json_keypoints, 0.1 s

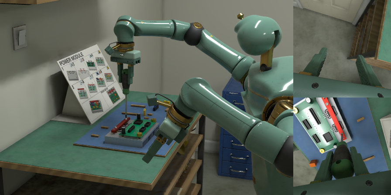R 630 -289 219, 0 -2 -100, 87 -49 1, 33. L 516 348 182, 54 -11 -83, -21 -98 -1, 60. Camera 491 1568 702, 3 -96 -29, -100 -3 1
{"right": {"points": [630.4, -286.1, 338.6, 607.3, -275.8, 218.3, 653.6, -301.5, 218.9]}, "left": {"points": [450.9, 360.6, 282.1, 507.8, 308.3, 182.0, 524.5, 386.8, 182.6]}}

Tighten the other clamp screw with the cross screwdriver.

{"right": {"points": [632.6, -287.0, 339.0, 621.2, -271.4, 218.9, 642.2, -305.1, 219.1]}, "left": {"points": [451.2, 361.0, 282.0, 508.0, 308.6, 181.9, 524.8, 387.1, 182.5]}}
